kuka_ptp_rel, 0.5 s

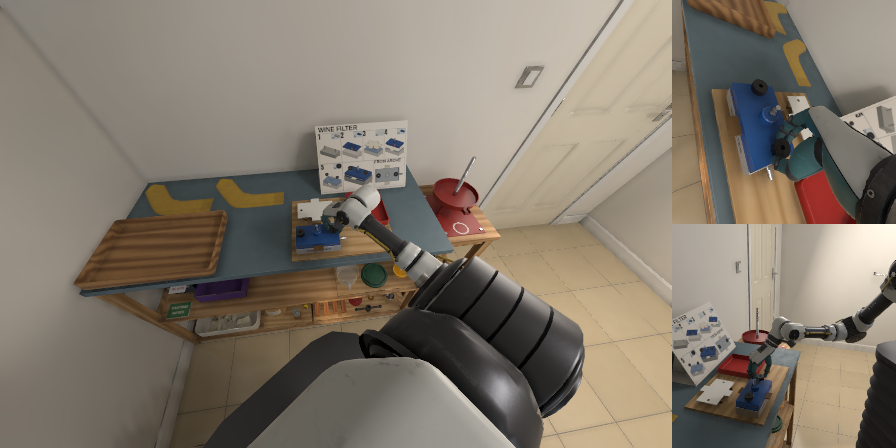R joints 0 37 103 39 -63 -4, 449 -389 896, 0 -1 -100, 98 20 -1, 24, tips 15 28 124, 24 66 125, 7 67 125, -10 43 56, -22 42 51. Torso joints 440. Base. Head -41 50. Camera 49 -57 1539, 49 -42 -77, -65 -76 0

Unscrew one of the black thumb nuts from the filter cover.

PTP_REL {A1 9.13, A2 2.28, A3 -10.93, A4 22.08, A5 -11.58, A6 -37.26}
GRIP(8.9)
